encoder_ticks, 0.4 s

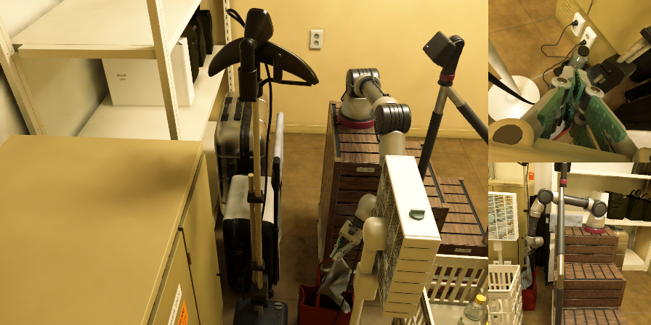R joints -97 74 95 62 -41 165, 364 519 585, 52 51 -68, 71 -70 2, 1. Camera 553 1667 1955, 11 -78 -62, -99 -11 -4
944,2893,3124,2757,1577,3926,1

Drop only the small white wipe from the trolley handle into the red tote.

944,3017,3012,2744,1578,3936,0
